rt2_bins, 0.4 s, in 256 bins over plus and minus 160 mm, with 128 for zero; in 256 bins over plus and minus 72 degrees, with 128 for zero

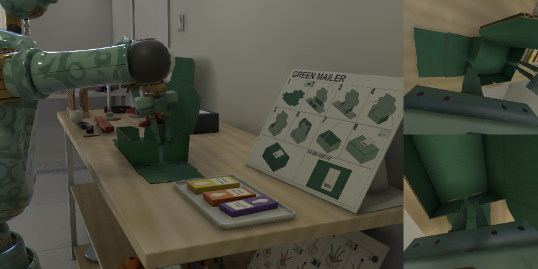R 498 -118 80, 16 0 -99, 99 0 16, 19. L 499 159 127, 6 -43 -90, -6 -90 43, 0. Base. Camera 150 -1299 332, 36 91 -19, 93 -37 0

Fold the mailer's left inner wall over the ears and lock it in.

0 128 129 122 127 129 128 209 130 200 80 159 135 130 255 128 128 128
